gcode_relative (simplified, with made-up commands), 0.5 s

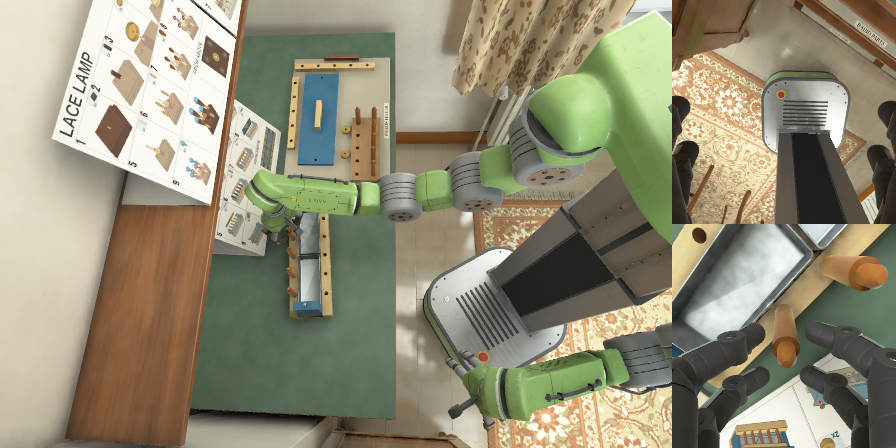R 584 -463 91, 2 0 -100, 94 34 2, 27, tips 18 -20 147, 18 23 147, -18 20 147, -18 -19 147. L 373 118 176, 0 0 -100, 0 -100 0, 126, tips 18 74 147, 18 -74 147, -18 -74 147, -18 74 147. Base. Camera 559 -8 1213, -9 -33 -94, -88 46 -8

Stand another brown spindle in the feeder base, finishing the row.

T1 G91 G1 X-4.3 Y-1.3 Z45.7 A-0.2 B-0.4 C0.2 S24.5
T1 M100 (index) 0.0 -1.3 0.0
T1 M100 (middle) 0.0 -0.3 -1.0
